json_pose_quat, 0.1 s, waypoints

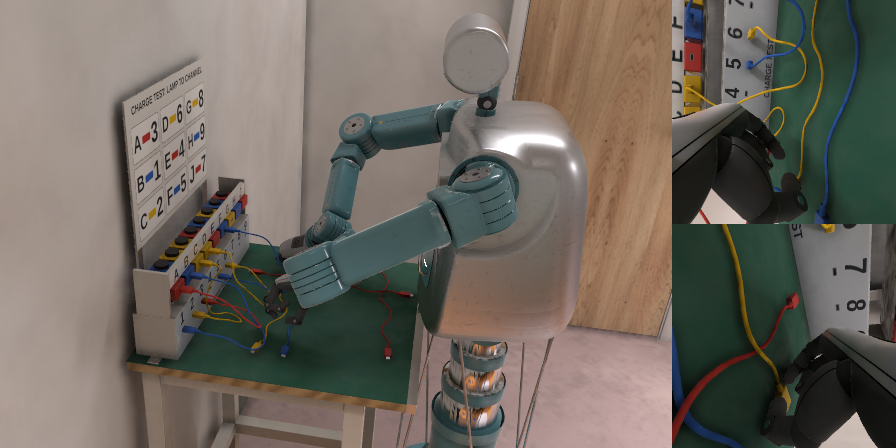R 464 -193 0, -2 -57 -82, 100 -4 0, 10, tips 17 29 106, 18 65 108, 7 44 74. L 437 125 36, 22 53 -82, -92 38 0, 10, tips 17 -29 106, 18 -65 108, 6 -43 74. Base. Camera 155 1277 847, 13 -89 -43, -98 -17 5
{"right": {"position": [0.464, -0.193, 0.000], "rotation": [0.210, 0.689, 0.659, -0.216], "gripper": 0.010, "thumb": [0.017, 0.029, 0.106], "index": [0.018, 0.065, 0.108], "middle": [0.007, 0.044, 0.074]}, "left": {"position": [0.437, 0.125, 0.036], "rotation": [0.249, -0.530, 0.793, 0.169], "gripper": 0.010, "thumb": [0.017, -0.029, 0.106], "index": [0.018, -0.065, 0.108], "middle": [0.006, -0.043, 0.074]}, "base": [0.000, 0.000, 0.000]}

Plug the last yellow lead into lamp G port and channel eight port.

{"right": {"position": [0.463, -0.192, -0.001], "rotation": [0.208, 0.688, 0.660, -0.216], "gripper": 0.005, "thumb": [0.017, 0.032, 0.106], "index": [0.018, 0.060, 0.108], "middle": [0.006, 0.043, 0.074]}, "left": {"gripper": 0.011, "thumb": [0.017, -0.029, 0.107], "index": [0.017, -0.065, 0.108], "middle": [0.006, -0.044, 0.074]}}
